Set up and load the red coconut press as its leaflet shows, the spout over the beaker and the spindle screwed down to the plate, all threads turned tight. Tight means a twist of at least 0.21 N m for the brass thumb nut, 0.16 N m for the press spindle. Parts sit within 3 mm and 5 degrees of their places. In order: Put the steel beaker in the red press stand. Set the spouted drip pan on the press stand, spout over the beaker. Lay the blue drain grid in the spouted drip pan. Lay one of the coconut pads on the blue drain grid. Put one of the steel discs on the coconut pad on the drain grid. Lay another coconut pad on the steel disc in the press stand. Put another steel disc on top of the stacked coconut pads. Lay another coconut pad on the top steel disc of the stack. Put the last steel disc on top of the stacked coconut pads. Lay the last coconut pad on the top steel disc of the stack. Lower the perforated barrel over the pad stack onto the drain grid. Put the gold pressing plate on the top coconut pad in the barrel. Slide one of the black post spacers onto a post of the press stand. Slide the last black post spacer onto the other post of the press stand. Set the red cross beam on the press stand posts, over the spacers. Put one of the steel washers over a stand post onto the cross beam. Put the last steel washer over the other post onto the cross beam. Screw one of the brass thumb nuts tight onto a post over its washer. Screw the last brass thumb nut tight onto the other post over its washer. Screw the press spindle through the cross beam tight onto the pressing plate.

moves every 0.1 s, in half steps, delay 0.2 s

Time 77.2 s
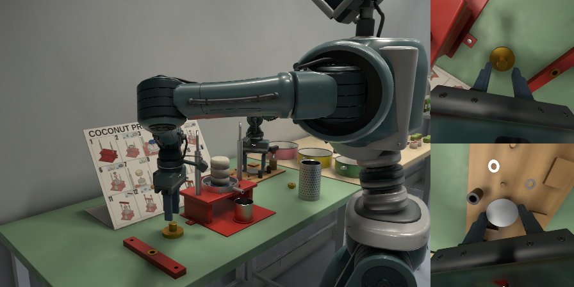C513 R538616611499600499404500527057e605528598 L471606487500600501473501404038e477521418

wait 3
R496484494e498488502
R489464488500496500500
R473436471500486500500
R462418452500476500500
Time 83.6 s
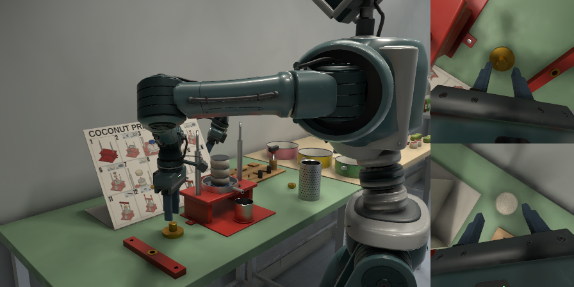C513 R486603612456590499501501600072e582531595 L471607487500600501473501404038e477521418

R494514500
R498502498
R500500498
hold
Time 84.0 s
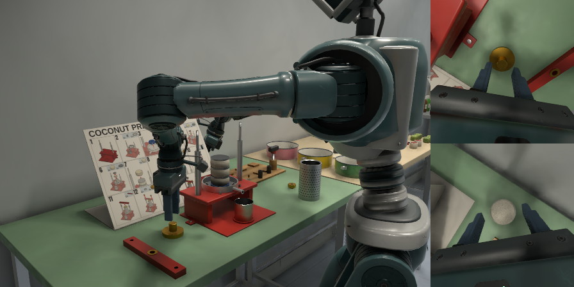C513 R484608614456590500501501600072e575535591 L471606487500600501473501404038e477521418

R500504498
R500514498
R500526498
R500536500
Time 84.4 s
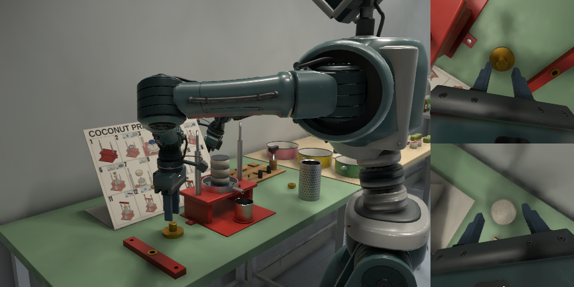C513 R484609614456590500501501600072e575535591 L471607487500600501473501404038e477521418

R500536500
R500530498
R500518500
R500508500
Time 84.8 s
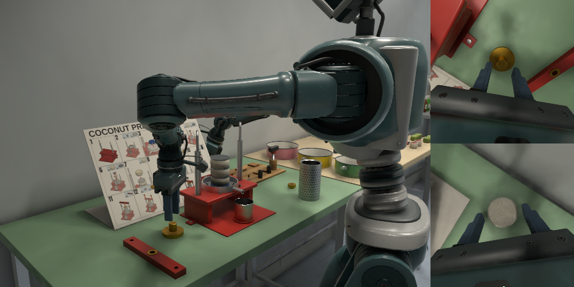C513 R484616613456590500501501600072e574539590 L471607487500600501473501404038e477521418

hold
hold
R500500500500500500481
hold
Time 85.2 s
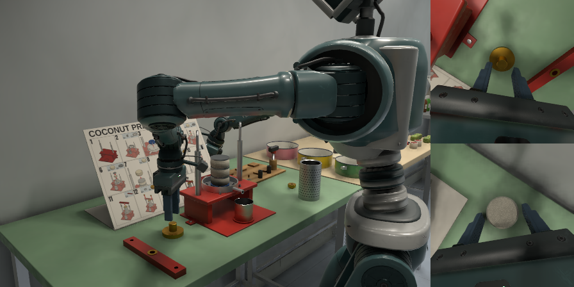C513 R484618613456590500501501600072e573540589 L471607487500600501473501404038e477521418

hold
hold
hold
hold
hold
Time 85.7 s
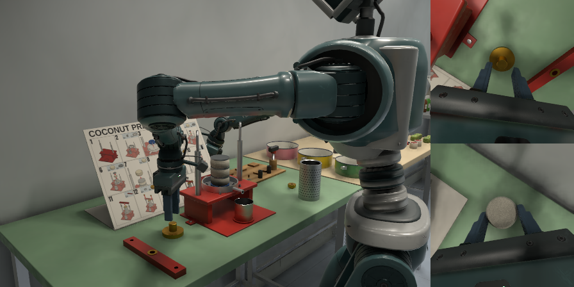C513 R484618613456590500501501600055e573540589 L471607487500600501473501404038e477521418

hold
R504486496
R512468491
R535448473500492500500
R556434454498480500500
R567424439498464500500
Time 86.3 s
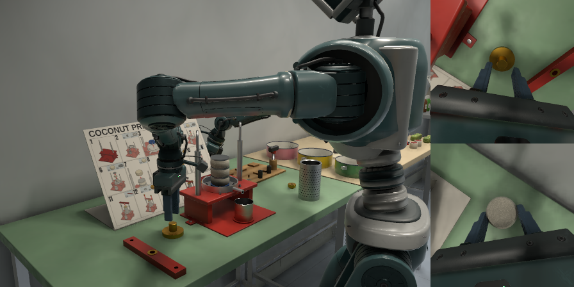C513 R485615612456590500501501600055e575538591 L471607487500600501473501404038e477521418

R567416429500448500500
R561414423500436500500
R556412416500428500500
R546412412498422500500
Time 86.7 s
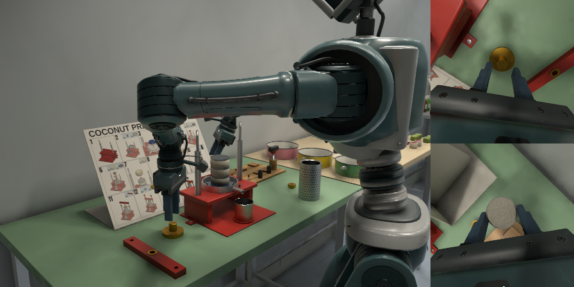C513 R498599600457590489477501597055e593529597 L471607487500600501473501404038e477521418

R536414407498416498500e504476502
R522414403500414500500e478478501
R510416398500414500500e450480498
R498424396498416498500e426484493
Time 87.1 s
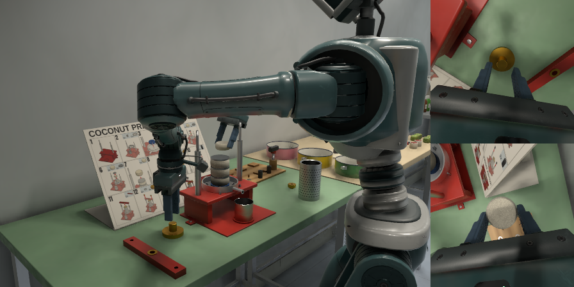C513 R508581582469590468429500570055e600524598 L471606487500600501473501404038e477521418

R484430393498418498500e409482486
R473444393500426500500e399484478
R465454388500434500500
R463478384498448500500
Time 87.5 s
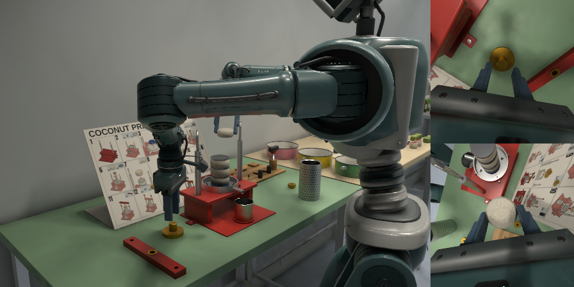C513 R508564561493590456401500517055e586520597 L471607487500600501473501404038e477521418

R469504387498464500500
R492534398500480500500
R513552418
R520552451
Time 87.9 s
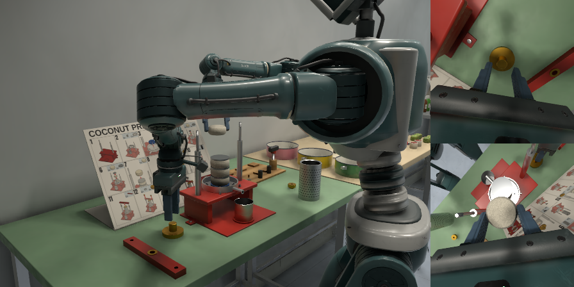C513 R501559536510589457403500477055e564519589 L471606487500600501473501404038e477521418

R513542479
R504522494
hold
hold
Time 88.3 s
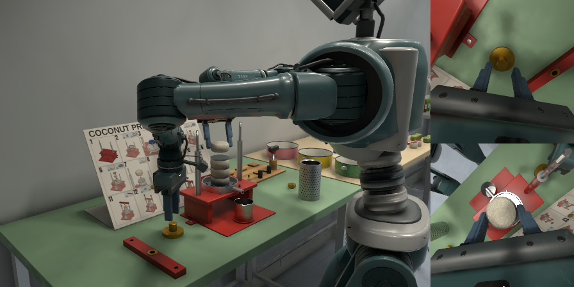C513 R504569524511590457403500474055e561523587 L471606487500600501473501404038e477521418

hold
R498506502
R498514502
R500516502
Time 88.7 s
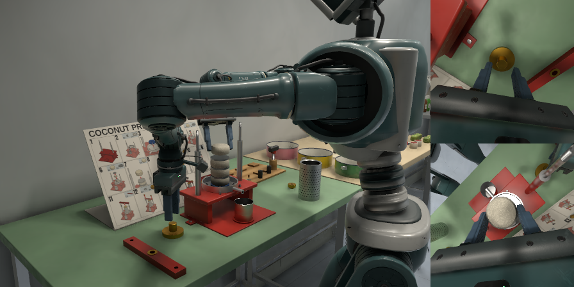C513 R504570524511590457403500474055e561524587 L471607487500600501473501404038e477521418

R500514500
R500508500
hold
hold
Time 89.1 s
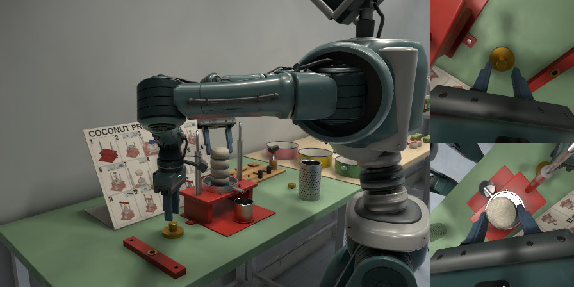C513 R504573524511590457403500474055e562525587 L471607487500600501473501404038e477521418

R500502500500500500512
hold
hold
hold
R502490500
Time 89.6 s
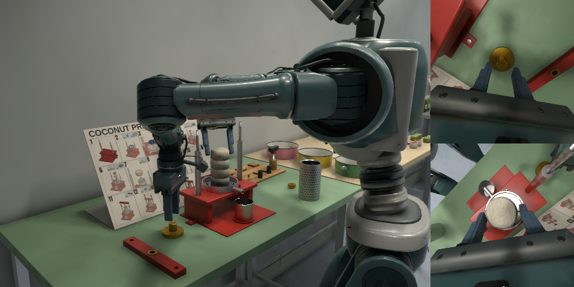C513 R504574524511590457403500474067e562525587 L471607487500600501473501404038e477521418

R502476500
R508458494e504478504
R523442485e510468508
R547434480498500500500e525468517
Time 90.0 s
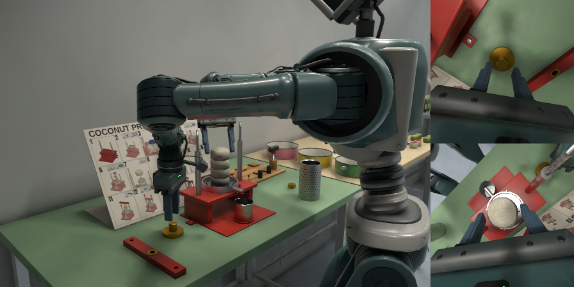C513 R504571524511590457403500474067e562524587 L471607487500600501473501404038e477521418

R577436481496500498500
R598450496494500498505
R609472515492500498500
R615496533492500498504
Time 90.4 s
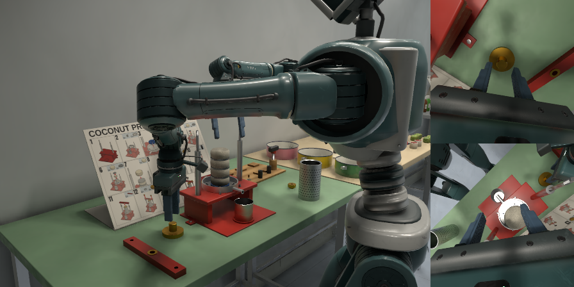C513 R514558521511589456403500474067e567518590 L471607487500600501473501404038e477521418

R610514545490500496500
R606526551490498496505
R602534554490498496500
R600540558490500496504
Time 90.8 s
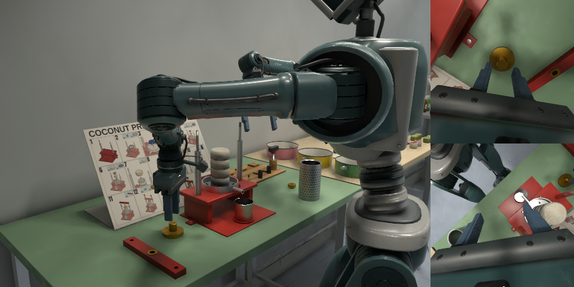C513 R537556527512586451403499475076e590519598 L471607487500600501473501404038e477521418

R596544560492500496500
R592550560494498498500
R590556560496498498500
R584556556498500498500
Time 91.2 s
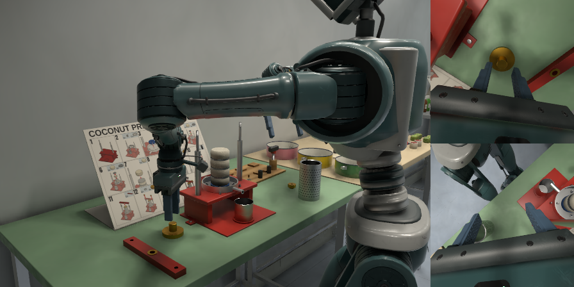C513 R558564539514583445403500475085e620519597 L471606487500600501473501404038e477521418

R576556547
R555550534500500500503
R527542517
R508530504
